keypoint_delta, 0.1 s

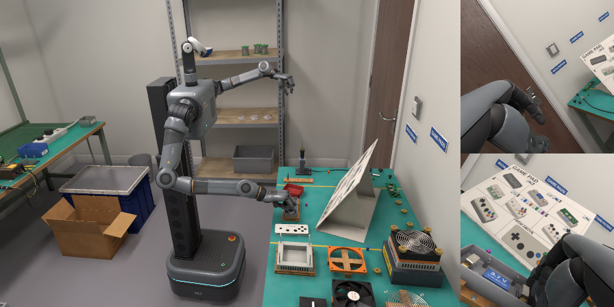R 195 862 1187, 51 86 -5, 84 -51 -19, 0, tips 23 44 81, 24 48 124, 6 44 75, -13 40 67. L 310 555 1936, 31 90 -30, -78 42 47, 7, tips 16 -29 124, 25 -63 125, 6 -44 75, -13 -40 67. Base. Camera 910, -3 44 90, 100 8 0

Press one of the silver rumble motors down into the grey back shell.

R499501499500500500500500500t501499500i500500500m500500500r500499501 L500500500497502501504498497t500500500i500501500m500500500r500500500
